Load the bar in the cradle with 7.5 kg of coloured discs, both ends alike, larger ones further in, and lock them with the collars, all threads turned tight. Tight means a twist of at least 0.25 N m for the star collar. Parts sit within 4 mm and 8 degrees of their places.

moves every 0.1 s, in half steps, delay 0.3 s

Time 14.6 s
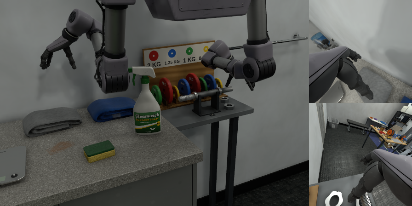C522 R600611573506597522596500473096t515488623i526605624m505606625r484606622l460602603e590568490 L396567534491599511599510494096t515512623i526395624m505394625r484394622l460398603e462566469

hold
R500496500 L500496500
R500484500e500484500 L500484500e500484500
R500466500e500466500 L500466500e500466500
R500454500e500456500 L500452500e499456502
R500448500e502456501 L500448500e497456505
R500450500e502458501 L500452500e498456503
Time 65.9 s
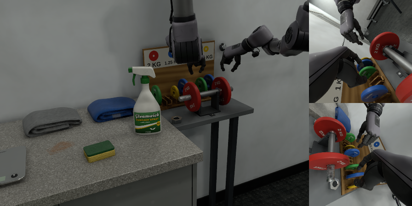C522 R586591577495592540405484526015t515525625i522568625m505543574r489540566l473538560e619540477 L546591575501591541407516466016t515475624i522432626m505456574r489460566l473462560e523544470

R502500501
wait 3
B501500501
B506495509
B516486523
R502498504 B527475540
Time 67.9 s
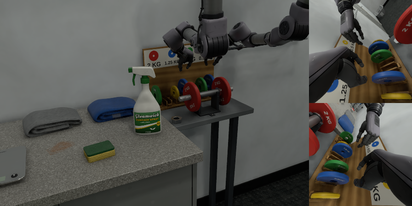C522 R570590610482591536402484492015t515525625i522568625m505543574r489540566l473538560e635540527 L533591595487591539425517436016t515475624i522432626m505456574r489460566l473462560e547544487

hold
R501514498 L500514500
R499530497 L500530500
R498550496500498500500 L498546499
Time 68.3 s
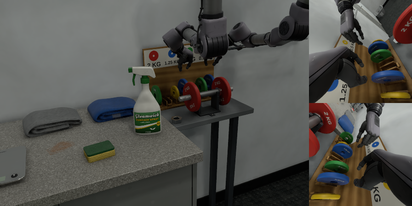C522 R570590609482591536402484492015t515525625i522568625m505543574r489540566l473538560e635540526 L533591594487591539425517436016t515475624i522432626m505456574r489460566l473462560e547544487

R498560496 L498558499
R499562497 L498562499
R501558498t500503500i500499500 L499558497t500498500i500501500
R500544500t500504499i500498499 L500542500t500497500i500503500
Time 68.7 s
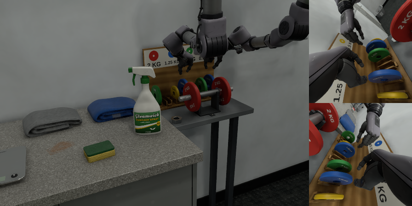C522 R570598609482592536402484491015t515525625i522568625m505543574r489540566l473538560e635539528 L533598594487591539425517436016t515475624i522432626m505456574r489460566l473462560e545544488

R500526500t501511497i499490497m500500498r500500498l500500498 L500526500t501488497i499511497m500500498r500500498l500500498
R500510500t500501500i500498500m500501500r500500499l500500499 Lt500499500i500502500m500501500r500500501l500501500
Rt500505499i500497500m500500499 Lt500494499i499506499m500500499r500500499l500500499
R500500500t501510497i499492497m500500497r500500497l500500498 Lt499504502i500495502m500500501r500500501l500500501
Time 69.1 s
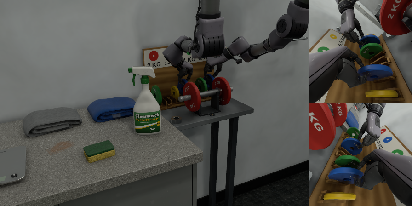C522 R570608609482591536402484491013t515527624i522567625m505543574r489540566l473538560e634538531 L533608594487591539425517436014t515473624i522433626m505456574r489460566l473462560e544544489

Rt500497501i500502501m500500501r500500501l500500501 Lt500503501i501497501
Rt501502500i500498500m500500501r500500501 Lt501496499i500505499
Rt502520493i498481493m500500499r500501500l500500499 Lt503475491i498525490m500500497r500500498l500500498
Rt504537482i497465481m500500497r500500497 Lt505461481i497538478r500500497
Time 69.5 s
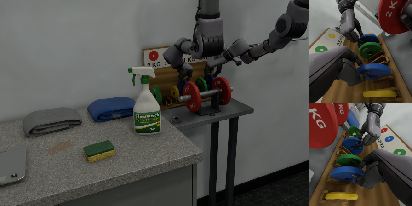C522 R570610609482591536402484491005t515533623i522561624m505544573r489540565l473538558e634538531 L533609594487591539425517436007t515469624i522439625m505456574r489460565l473462559e544544489

Rt506540477i497463476m500500497r500500497 Lt506459477i497538474m500500497r500500497l500500497
Rt507540478i497463476m500500497r500500497l500500498 L499500502t507459477m500500497r500500497l500500498
R499500502i497463476m500500497r500500497l500500498 L499502502i497538475m500500497r500500497l500500498
R499502502m500500497l500500498 L499502502m500500497r500500497l500500498
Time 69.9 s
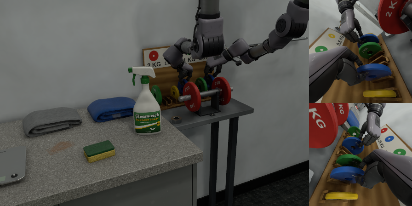C522 R570610609482591536402484491002t514535623i522560624m505544571r489541564l473538557e634538532 L533610593487591539425517436003t514466623i521442624m505456572r489460564l473462558e544544489

R499504502t509539478m500500497r500501497l500500498 L499504502t509461478m500500497r500500497l500500498
R499506502 L499506502
R500508500i497462475m500500497r500501497l500501498 L500508500i497539474m500500497r500499498l500499498
hold
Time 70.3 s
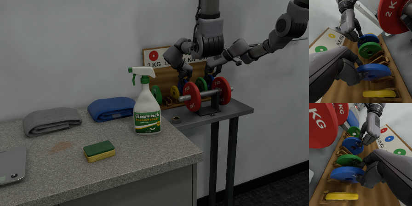C522 R570610609482591536402484492000t513536623i522560624m505544568r489540560l473538555e634538532 L533610594487591539425517436001t513465623i521441624m505456568r489460560l473462555e544544489

R501502498 L501504498m500500497r500499498l500499498
R501498498m500501498r500501499l500501498 L501498498
R500492500 L500492500
R499486502 L501486503t509461478m500499499r500498499l500499499
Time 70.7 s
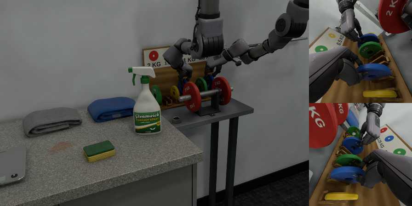C522 R570610609481591536402483492000t513536623i522560624m505544564r488542557l473539553e634537532 L533610594487591539425517436001t513465623i521441624m505456565r488459558l473462553e544543489

R499472502 L501472503
R500454504 L500452504
R501444503 L498430503500500500500
R505436491 L496408495497500498500
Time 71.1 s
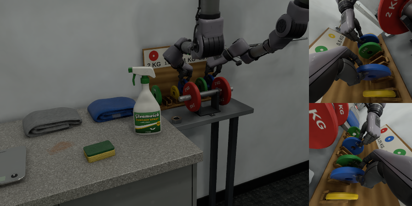C522 R570610608482592536402484492001t513536623i522560624m505545563r488542556l472539551e634538531 L533609593487591538425517436002t513465623i521442624m505456563r488458556l473461552e544544489

R518446466498500499500t510539477l500501500 L490400478492500498500
R530460450496500500500 L479406462490500497500
R543472439 L460426442490500497500
R550474443497500501500 L446448426490500497500
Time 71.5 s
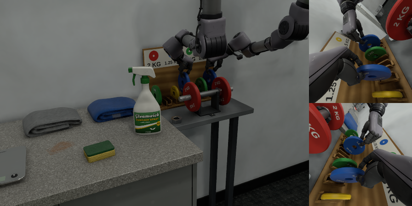C522 R571600607482592536402484491001t512536623i522559624m505545562r488542556l472539551e635540526 L533597592488592538425516436002t513465623i521442624m505455562r488457556l472460551e546544487

R551478453498500499500 L436472420490500497500t511461478l500499500
R548486466497500498500 L436490423493500496500
R547492472 L437506418493500496500
R542502472 L444520418490500497500
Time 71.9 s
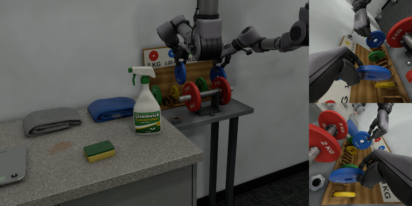C522 R580595595482593534402484492001t513536623i522559624m505545562r488542556l472540551e642543512 L526583580490595531425513435002t512465623i521442624m505455562r488457556l472460551e538544477

R537508469498500499500 L458534417490500497500
R531516463497500498500 L476546419491500495500
R522522450497500498500t512539477i497462475 L502556422491500495500t512461477i497539473
R515526444497500498500 L520560431492500498500
